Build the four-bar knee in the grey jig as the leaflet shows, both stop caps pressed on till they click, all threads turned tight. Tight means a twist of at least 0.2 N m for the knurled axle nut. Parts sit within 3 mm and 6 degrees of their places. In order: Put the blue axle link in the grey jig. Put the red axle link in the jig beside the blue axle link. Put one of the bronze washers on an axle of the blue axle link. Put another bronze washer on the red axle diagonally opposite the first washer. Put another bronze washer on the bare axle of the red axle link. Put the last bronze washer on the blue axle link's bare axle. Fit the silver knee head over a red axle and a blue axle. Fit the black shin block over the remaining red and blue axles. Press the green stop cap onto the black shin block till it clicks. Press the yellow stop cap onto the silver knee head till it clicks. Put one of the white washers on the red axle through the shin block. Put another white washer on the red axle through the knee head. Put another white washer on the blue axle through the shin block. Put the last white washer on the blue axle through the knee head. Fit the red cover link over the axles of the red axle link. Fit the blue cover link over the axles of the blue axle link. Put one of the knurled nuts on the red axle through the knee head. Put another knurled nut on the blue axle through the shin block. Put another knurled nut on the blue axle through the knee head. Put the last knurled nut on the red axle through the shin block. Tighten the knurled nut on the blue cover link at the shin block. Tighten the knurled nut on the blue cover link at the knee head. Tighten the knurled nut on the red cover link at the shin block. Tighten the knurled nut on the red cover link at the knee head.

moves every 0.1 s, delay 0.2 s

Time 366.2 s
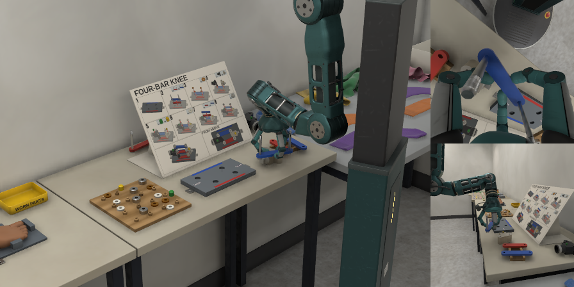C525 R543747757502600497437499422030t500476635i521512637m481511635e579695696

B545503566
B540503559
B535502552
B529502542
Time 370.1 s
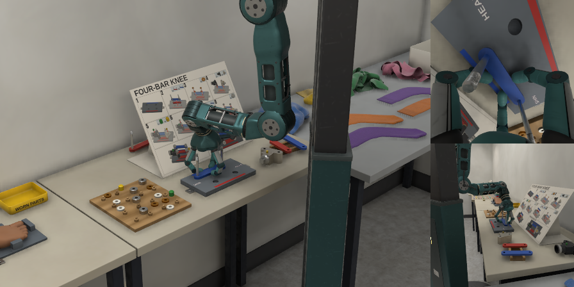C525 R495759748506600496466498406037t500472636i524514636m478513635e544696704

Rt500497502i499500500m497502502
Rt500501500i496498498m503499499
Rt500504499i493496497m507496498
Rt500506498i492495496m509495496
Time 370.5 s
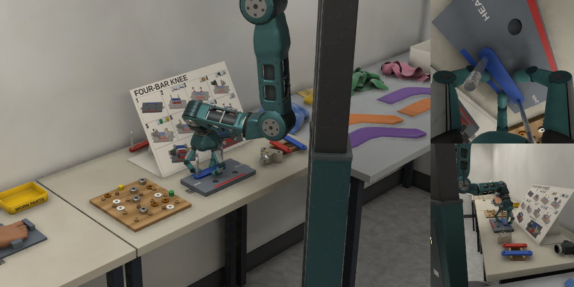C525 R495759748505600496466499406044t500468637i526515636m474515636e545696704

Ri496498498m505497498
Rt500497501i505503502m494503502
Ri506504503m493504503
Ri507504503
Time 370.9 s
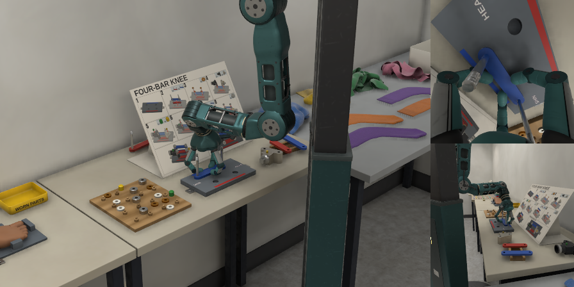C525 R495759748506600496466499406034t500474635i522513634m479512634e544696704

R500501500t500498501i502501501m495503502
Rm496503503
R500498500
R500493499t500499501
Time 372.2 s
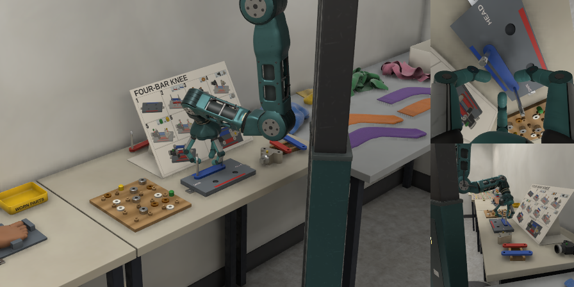C525 R495749748506600496466498406045t500470637i527516637m474515637e545696704

Rt500470516i528516516m472516516
Rt500460513i537521513m463522513
Rt500464505i533519505m467519505
Rt500476499i520511499m480512499
hold
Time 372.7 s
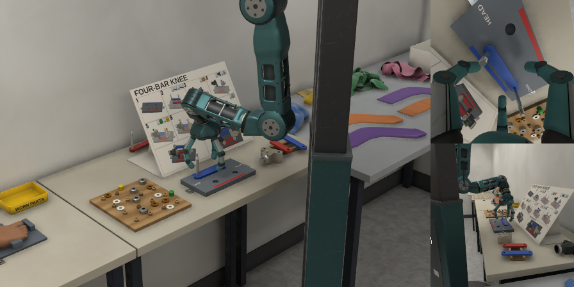C525 R495749748506600496466498406105t500440653i553531653m447530653e544696704

Rt500495499
hold
hold
R498493503501499501500t500507500i497498500m503498500
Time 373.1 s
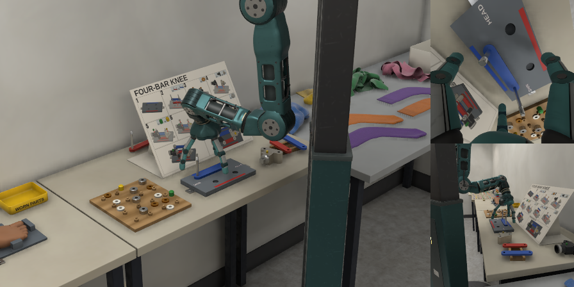C525 R495749748506600496466498406148t500416652i572542652m428542653e544696704

R496486505501499502500t500513500i492495500m508496500
R495480508501499503500t500512500i490494500m510494500
R494477509502499504500t500509500i490494500m510495500
R492474510502499505500t500505500i490494500m509495500
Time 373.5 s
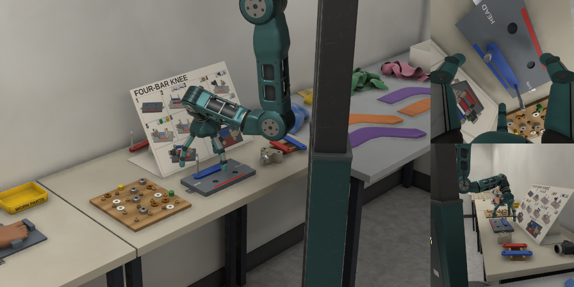C525 R494746749504600497467499406140t500423653i569540653m431540653e544696704

R492473511503499506500t500504500i490494500m509495500
R492472511503498506500t500505500i490494500m510495500
R492471511503498506500t500506500i490494500m510494500
R491470512504499506500t500508500i490494500m510494500
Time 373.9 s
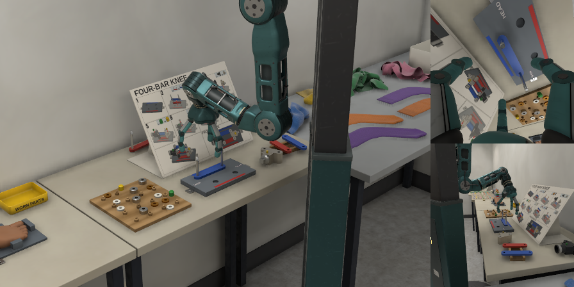C525 R491736753497600500468499405114t500433653i555532653m444533653e542696705

R491471512504499506500t500508500i490494500m510494500
R491472512503498506500t500508500i490494500m510494500
R491472512503498506500t500508500i490494500m510494500
R490472513503498506500t500508500i489494500m511494500
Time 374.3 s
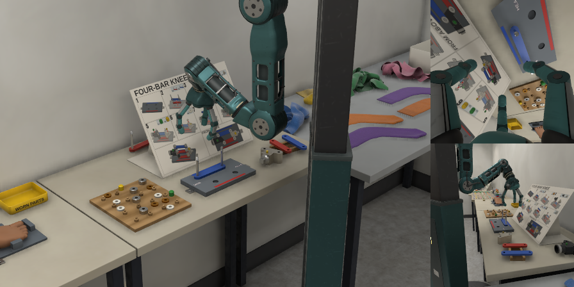C525 R487723758488599506470502405090t500442653i543525653m456526653e538696707

R489473515503498505500t500510500i489494500m511494500
R488474516503498505500t500512500i489494500m511494500
R487476516503498505500t500512500i489494500m511494500
R486477517502499505500t500512500i489494500m511493500
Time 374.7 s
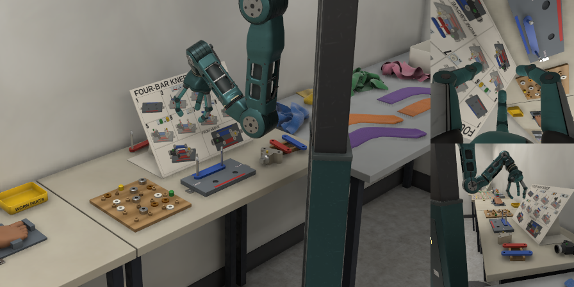C525 R483711764479597509473504404063t500452653i531518653m468518653e531697711

R485477518501499504500t500512500i495497500m506497500
R484478519501498503500t500512500i496497500m505497500
R483479520501498503500t500513500
R483480520500498503500t500506497i489494495m511493495
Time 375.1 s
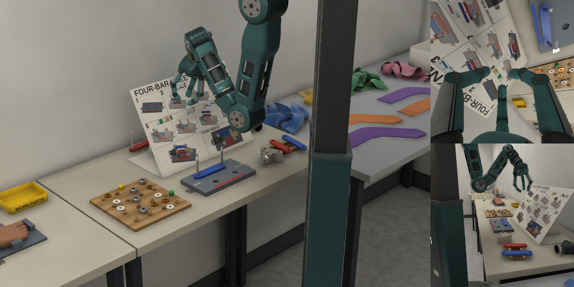C525 R477701771473595512475505403034t500468653i519511653m480511653e522695719

R484480520500498503500t500502499i499499499m501499499
R483480520499498502500t500502500
R482481520498498501500
R481484522497498500500t500502501i502501501m498501501
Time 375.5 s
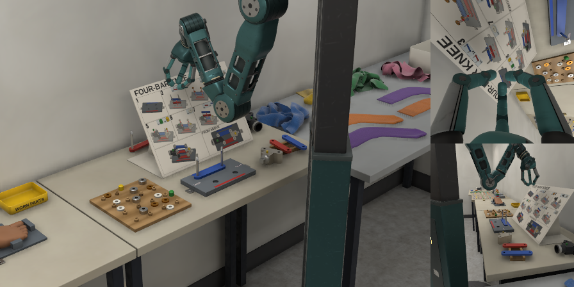C525 R469692780468594511478504403017t500479651i512507650m487507651e512692729

R481487523497498500500
R480490524497499500500
R479493523497499499500
R480495523496499498500
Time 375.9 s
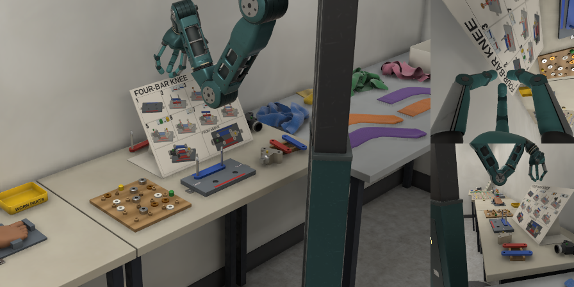C525 R461685789468594506481500402021t500481652i516509652m483510652e503685741

R481498521496499498500
R483500519496500498500
R485500517497500497500
R487500514497500497500
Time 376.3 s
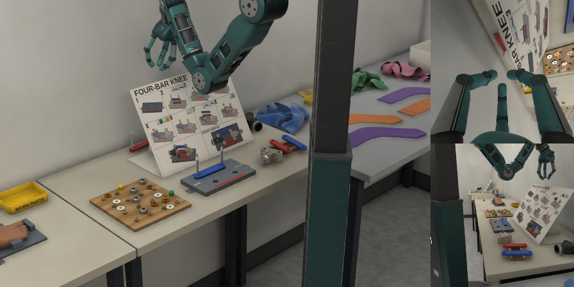C525 R453683799470595500482494402022t500481653i516509652m483510652e496677750

R489500511498500498500
R494500507499500499500
R498500502
hold
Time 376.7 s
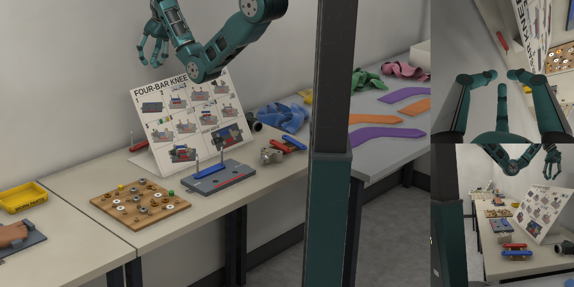C525 R447683805474596495482490402022t500481653i516509652m483510652e492671755

hold
R498511502499500499500
R495523505
R494530506499500499500
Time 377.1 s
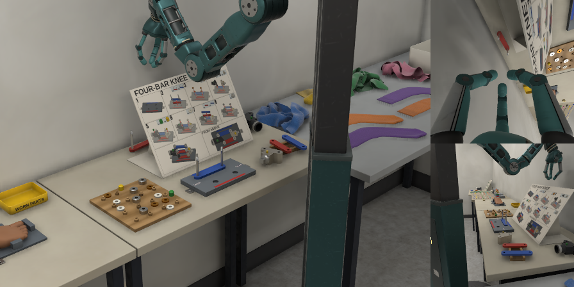C525 R447683806474597495482490402022t500481653i516509652m483510652e492670755

R495531506499500499500
R496531505
R497530504
R498530502500500500500
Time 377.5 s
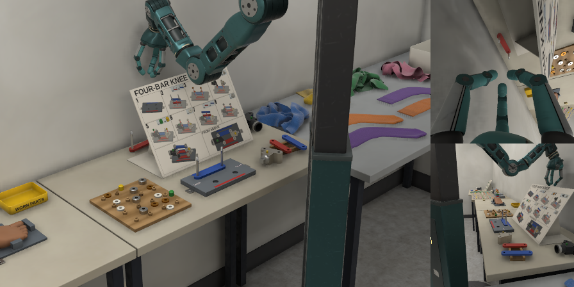C525 R445695808476597493482488402021t500481653i516509652m483510652e493672754

R499530502
R499530502500500500500
R500531501499500499500
R500531500499501499500
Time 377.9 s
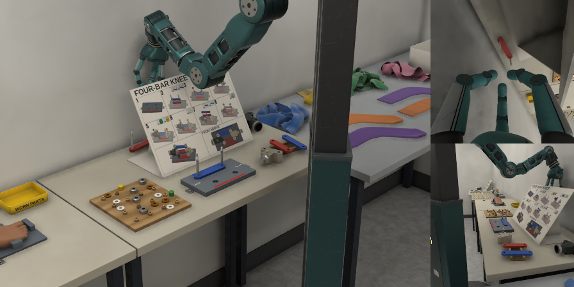C525 R444708809477597492482488402021t500481653i516509652m483510652e495675752

R501531499500502499500
R500531500499504500500
R500530501499507500500
R499527502499508499500
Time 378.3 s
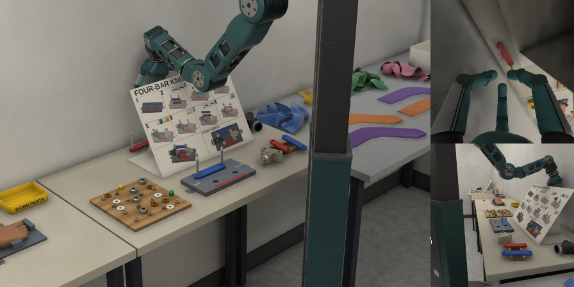C525 R444721809478597491481487403021t500481653i516509652m483510652e497677750

R498524502499508499500
R498514502499505500500
R500505500
hold
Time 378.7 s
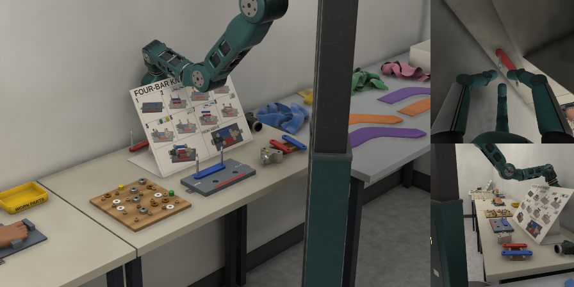C525 R443733810478597491470485406021t500481653i516509652m483510652e496676750

hold
R500503501
R499508502
R499513502
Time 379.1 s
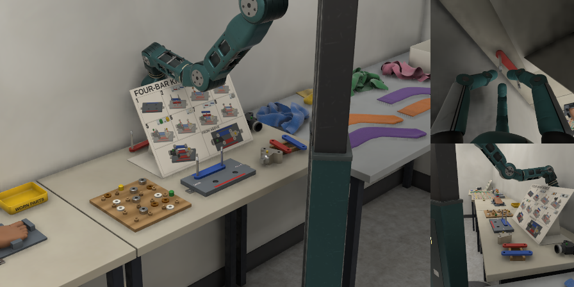C525 R443734810478597491469484406022t500481653i516509652m483510652e496676750

R499515501
R500514500
R500511500
R500508500
